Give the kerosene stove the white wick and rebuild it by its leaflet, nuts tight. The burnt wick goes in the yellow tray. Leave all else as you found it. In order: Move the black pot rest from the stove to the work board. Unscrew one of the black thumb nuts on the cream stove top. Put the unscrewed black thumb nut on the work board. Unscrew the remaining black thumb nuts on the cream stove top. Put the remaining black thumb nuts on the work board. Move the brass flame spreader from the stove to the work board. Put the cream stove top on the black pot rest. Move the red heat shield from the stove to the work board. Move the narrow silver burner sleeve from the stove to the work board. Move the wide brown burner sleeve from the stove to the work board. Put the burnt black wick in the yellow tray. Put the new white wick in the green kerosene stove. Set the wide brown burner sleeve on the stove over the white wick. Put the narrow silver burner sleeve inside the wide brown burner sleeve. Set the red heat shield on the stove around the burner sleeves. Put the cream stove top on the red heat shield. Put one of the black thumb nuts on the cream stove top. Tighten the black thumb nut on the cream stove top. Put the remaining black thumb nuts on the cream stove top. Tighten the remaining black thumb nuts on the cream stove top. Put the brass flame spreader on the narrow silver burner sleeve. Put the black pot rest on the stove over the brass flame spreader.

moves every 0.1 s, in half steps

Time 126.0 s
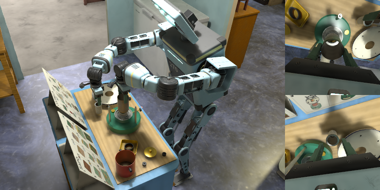C540 R435784567499600500456500590059e466722638 L477762549500600500454500589067e535700499

hold
hold
R500508500 L502506499
R500514500 L500514497
R500522500 L499530498
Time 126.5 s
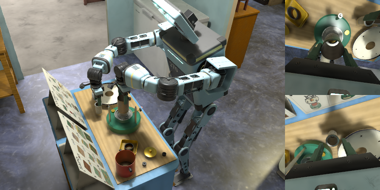C540 R435785567499600500456500590059e467723638 L477764549500600500454500589067e535701499

R500526500 L500540500
R500522500 L501540502
R500512500 L500532500
L500520500
L500512500
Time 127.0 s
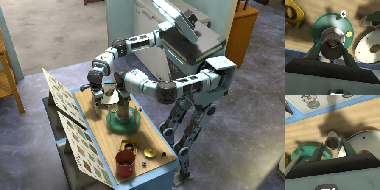C540 R435790567499600500456500590059e467725638 L477773549500600500454500589067e534706499

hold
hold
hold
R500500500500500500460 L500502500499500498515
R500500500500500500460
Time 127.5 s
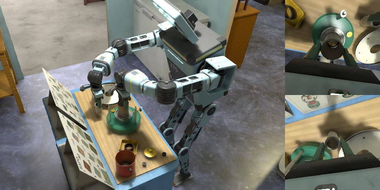C540 R435790567499600500456500590047e467725638 L477774549500600499454501589077e534706500

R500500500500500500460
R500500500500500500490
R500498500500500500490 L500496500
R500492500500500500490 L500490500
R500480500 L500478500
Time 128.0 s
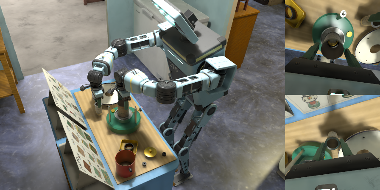C540 R435788567499600500456500590046e467725638 L477772549500600499454501589082e534706500

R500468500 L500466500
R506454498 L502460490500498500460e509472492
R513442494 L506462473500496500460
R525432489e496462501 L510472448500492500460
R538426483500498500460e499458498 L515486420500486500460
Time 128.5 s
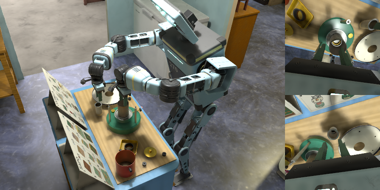C540 R439773566499600500456500590036e466718639 L479763541500600500450500587038e538700496

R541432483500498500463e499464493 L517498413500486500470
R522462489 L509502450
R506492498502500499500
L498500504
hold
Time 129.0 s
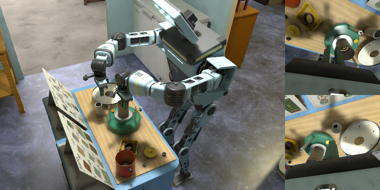C540 R443766564499600500455500589000e466714638 L480763532500600500446500584015e543700489

hold
hold
R491514502500500500540 L504502486500498500500
R481532506500500500540 L505506469500494500500
R474556510500500500540 L511512443500490500500
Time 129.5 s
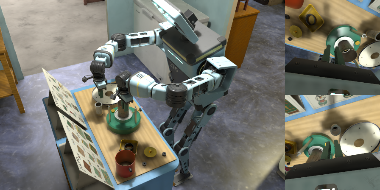C540 R440771565499600500455500589020e466715638 L481764527500600500443500582015e545700487

R468568509498500501540 L515514420500488500500
R474562507498500501532 L519516406500486500500
R484546503 L519518401500484500500
R493524504 L521518399500482500500
R498508501 L521518399500484500500e546504468
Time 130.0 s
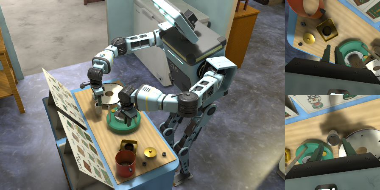C540 R436783566499600500455500589060e467723637 L487769501500600500432500573015e557704476

R500500500 L521518399500484500500
L519518401500484500500
L519520401500484500500
L518518399499482498500
L519518398499482498500
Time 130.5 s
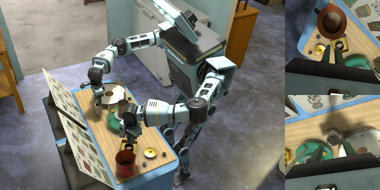C540 R436784566499600500455500589060e467723638 L492774473500600500421500561015e567707470

L521518402500484500500
L518524415500486500500
L513526430498488501500
L509526455
L504520478500496500500
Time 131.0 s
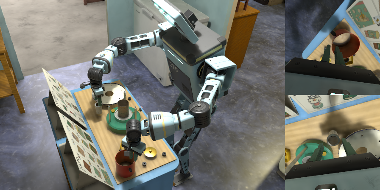C540 R436784566499600500455500589060e467723638 L496780455500600500415499553015e571711468

L502510493
hold
hold
hold
R500506500
R498514501502500499500
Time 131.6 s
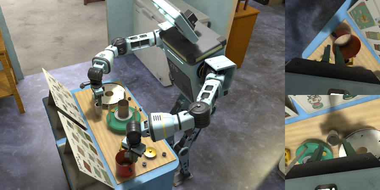C540 R436784566499600500455500589060e467723638 L496781454500600500415500552015e571712468

R498524501
R498528501
R501522502
R501512502
R500504500 L500500500
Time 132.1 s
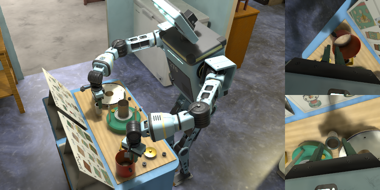C540 R436789567500600500455500589060e467726637 L496781454500600500415500552015e571712468

hold
hold
R500500500500500500460
R500500500500500500460
R500500500500500500460
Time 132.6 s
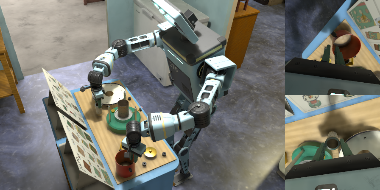C540 R435790567500600500455500589047e467726637 L496781454500600500415500552015e571712468

R500500500500500500490
R500496500500500500490
R500492500500500500490e497488500
R500478500
R502462499
R509444495
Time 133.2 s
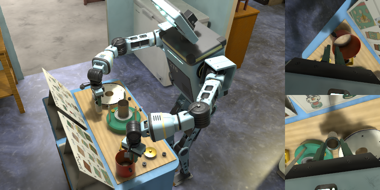C540 R436783566499600500455500589046e467723637 L496781454500600500415500552015e571712468

R522430492
R533420487
R545414482
R552410478e502452493
R555410478500498500500e504448489
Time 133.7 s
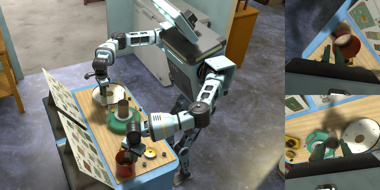C540 R446763562499600500455500589046e466712637 L496781454500600500415500552015e571712468

R557412477
R560418474
R567430470
R576450468
R580474467502498499500
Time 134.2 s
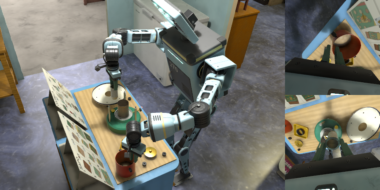C540 R464743555499600500454500589046e469702631 L496781454500600500415500552015e570712468

R576496468e512490471
R558510475
R533516487
R514512495
hold
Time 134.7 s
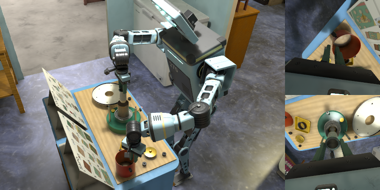C540 R477745550500600501454499589046e471702626 L496781454500600500415500552015e571712468

hold
R500500500
hold
R500506500 L500506500
R499514498 L500512500
R499530498498500501500 L498524501e494502502
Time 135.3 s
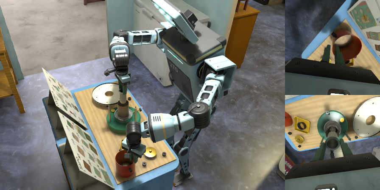C540 R477747549499600500454499589046e470703626 L496783454500600500415500552015e570713468

R500548500 L497536500
R500564500 L498534501
R500570500 L500524500
R500560500 L500510500498500501500
R501542502
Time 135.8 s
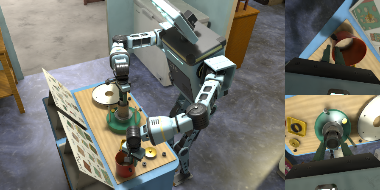C540 R477763549499600500454500589046e469712627 L496789454499600500415500552015e569715468

R501524502 L500500500
hold
hold
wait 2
R500500500
R500502500
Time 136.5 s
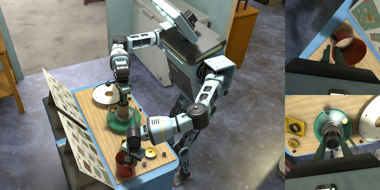C540 R477765550499600500454500589046e469714627 L496789454499600500415500552015e569715468

R500506500
R500508500
R500510500
R500510500
hold
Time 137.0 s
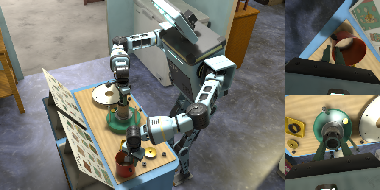C540 R477767549499600500454500589046e469714627 L496789454499600500415500552015e569715468

hold
hold
hold
R500502500e500492500
R500496500
R500494500
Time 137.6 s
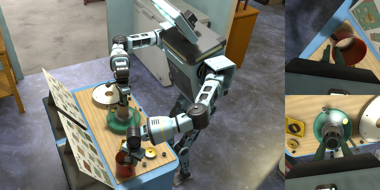C540 R477767549499600500454500589046e469713627 L496789454499600500415500552015e569715468

R500494500
R501496502
R500498503
R500502503
R500504500
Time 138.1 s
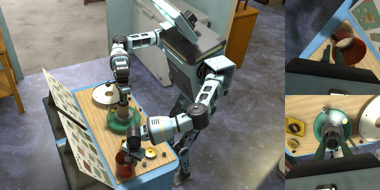C540 R477766550499600500454500589046e469713627 L496789454499600500415500552015e569715468

R500508500
R500508500
R500506500
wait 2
R500500500
R500496500
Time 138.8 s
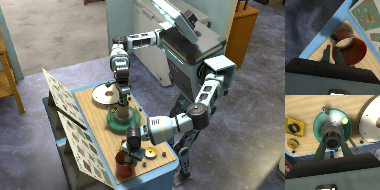C540 R477767550499600500454500589046e469714627 L496789454499600500415500552015e569715468

R501494502
R501494502
R500496500
R502498499
R502502499
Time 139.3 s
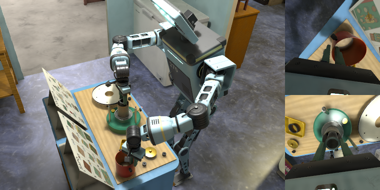C540 R477766550499600500454500589046e469713627 L496789454499600500415500552015e569715468

R503506500
R501508502
R500510500
hold
hold
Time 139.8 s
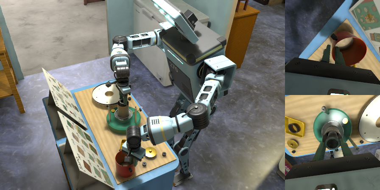C540 R477766550499600500454500589046e469713627 L496789454499600500415500552015e569715468

R500504500
R500498500
R500496500
hold
R497498500
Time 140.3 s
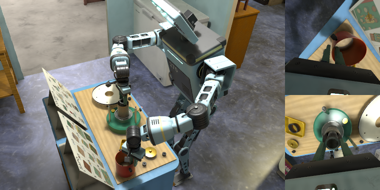C540 R477766550499600500454500589046e469713627 L496789454499600500415500552015e569715468

hold
R497504500
R500508500
R500506500
hold
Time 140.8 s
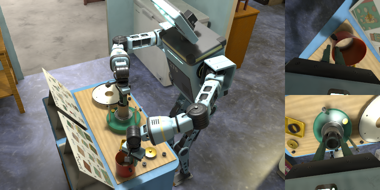C540 R477767550499600500454500589046e469714627 L496789454499600500415500552015e569715468

hold
R500504500
R500506500
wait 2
R500500500
R500494500
R500492500
hold
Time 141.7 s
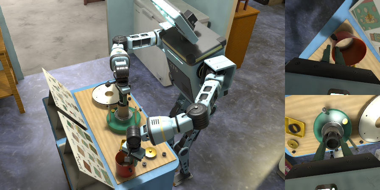C540 R476766550499600500454500589046e469714627 L496789454499600500415500552015e569715468

R498498501
R497500500
R499504498
R500508500
R500506500
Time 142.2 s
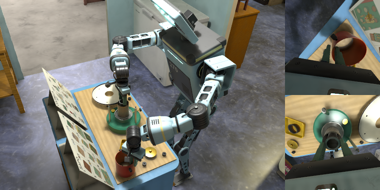C540 R476767550499600500454500589046e469714627 L496789454499600500415500552015e569715468

hold
hold
R500504500
hold
R500504500
hold
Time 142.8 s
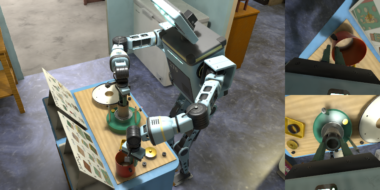C540 R476768550499600500454500589046e469714627 L496789454499600500415500552015e569715468

hold
hold
R500504500
R500508500
R500508500
hold
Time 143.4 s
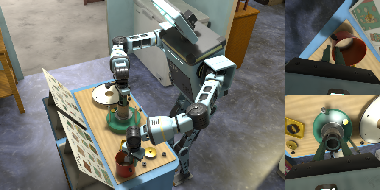C540 R476769550499600500454500589046e469715627 L496789454499600500415500552015e569715468

hold
R500502500500500500513 L500500500500500500485
hold
hold
hold
hold
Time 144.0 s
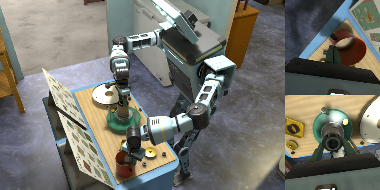C540 R476769549499600500454500589059e469715627 L496789454499600500415500552002e569715468

hold
R498490507500500500539 L500494500
R493478517 L500486500
R481466536 L497468503
R471466558e484478557 L498454510500500500500
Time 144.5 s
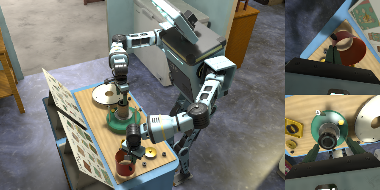C540 R473764555499600500454500589097e468713631 L496785454500600500415500552002e570714468

R461478577e482484577 L497440527
R459494589e483496587 L496436546
R456510592e487506591 L494436566
R456522592e493512589 L495440582
R456532589502502499500e499516586 L491438590
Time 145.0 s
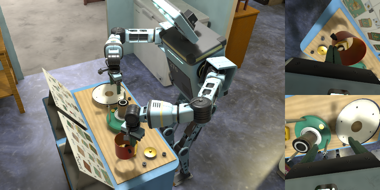C540 R461765579499600500454500589098e464712655 L495768471500600499415500552002e571705468

R457542588e503520582 L491444593
R458546585e508520578 L491444593
R458546585e512518577 L491442593
R458546585e516516576 L492442594
R458548585 L491444593
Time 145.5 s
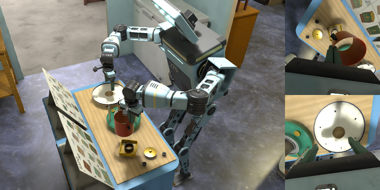C540 R449778603500600500454500589098e466718677 L492753497500600499415501552002e566696472

R458546585 L491442593
R459546584 L493444592
R464546574 L492446594501498502500
R471546560 L492452594
R480538538 L492468597e459470544
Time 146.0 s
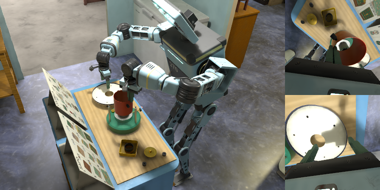C540 R440790623500600500454500589098e472722691 L490739523500600499414500551002e556688481

R490526519 L491484599e459474547
R497512505 L493506592
R500504500 L494522578
L497528548
L499520523
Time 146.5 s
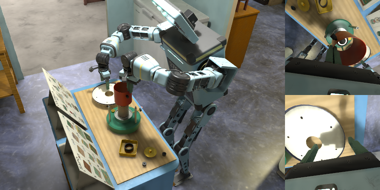C540 R439793624500600500454499589098e473723692 L488742542500600499414501551002e546686491

L499510508
hold
hold
R498506501 L499506498
R500516503 L497518497
R500528503 L499536496
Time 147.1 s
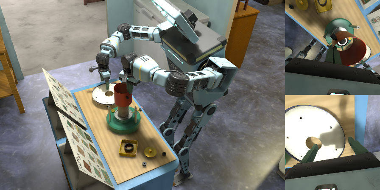C540 R439795624499600500454499589098e473724692 L488745543500600500414500551002e545688492

R500534503 L500552497
R501528502498502501500 L500562500
R500516500 L500564500
R500506500500500500500 L501564502e493528498
L501564502e493526498
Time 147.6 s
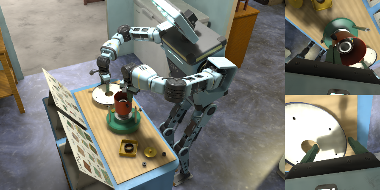C540 R439800625499600500455500589098e473726692 L488760542500600499414500551002e543696490

Re497494500 L500554500e494526500
L500542500e496524498
L498524501501500502500e498510501
L501516502
hold
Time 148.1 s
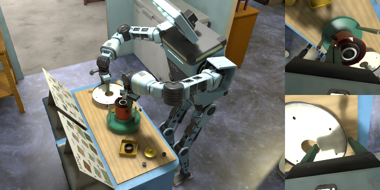C540 R439800625499600500455500589098e473725692 L488772542500600500414500551002e542700491

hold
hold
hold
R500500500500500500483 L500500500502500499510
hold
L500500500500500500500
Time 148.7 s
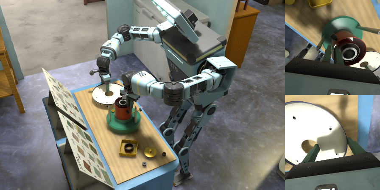C540 R439801625499600500455500589090e473725692 L488772543500600500414500551012e542701491

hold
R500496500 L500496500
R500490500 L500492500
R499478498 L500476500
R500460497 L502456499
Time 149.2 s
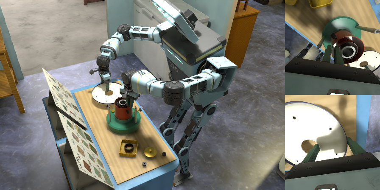C540 R439798625499600501455499589090e473725692 L488768543500600500414500551012e542699490

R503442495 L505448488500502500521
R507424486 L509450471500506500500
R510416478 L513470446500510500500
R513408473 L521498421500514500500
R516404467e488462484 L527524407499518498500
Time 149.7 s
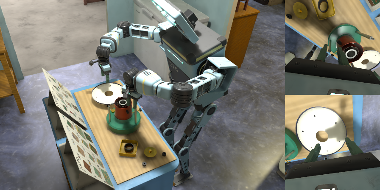C540 R441775619499600500455500589081e472718692 L492761529500600500419500559033e550696483

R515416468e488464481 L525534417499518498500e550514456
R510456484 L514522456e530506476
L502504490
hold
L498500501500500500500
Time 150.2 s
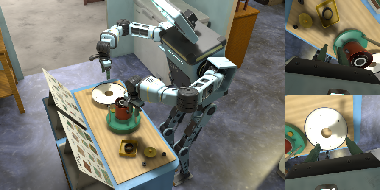C540 R443767617499600500455500589081e471713689 L495765521500600500423500564033e556698477

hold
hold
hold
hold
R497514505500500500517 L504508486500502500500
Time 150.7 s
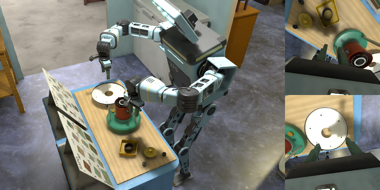C540 R443767616499600500455500589081e471713689 L495765520500600500423500564033e557698477

R492532512 L509520468500506500500
R487558522 L516534446500512500500
R484578530 L520546426500516500500
R485588532 L525554414500518500500
R485582529 L527556410500520500500
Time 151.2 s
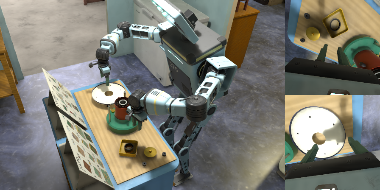C540 R440784623500600500455500589098e472720692 L499775504500600500431500572033e566705470

R490562519 L526556408500520500500e546524476
R494540508e501508502 L527558410500520500500e544522480
R498518501 L527556410500520500500
R500504500 L527558410499520498500
L524558415497518500500
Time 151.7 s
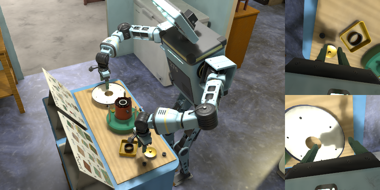C540 R438793625499600500455500589098e473723693 L507791479500600501446500584033e578712465

L520556426498516501500
L515548450500512500500
L509536471500506500500
L504518489
hold
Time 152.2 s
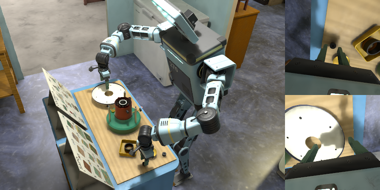C540 R438794625499600500455500589098e473723693 L510802467500600500454500589033e581717464

L500500500
L500500500
hold
R499508498
R499516498
R502528499
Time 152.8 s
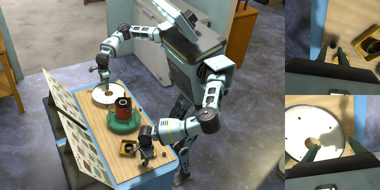C540 R438796625499600500455500589098e473724693 L510802467500600500454500589033e581717464

R502536499
R500528500
R500514500
R500506500
hold
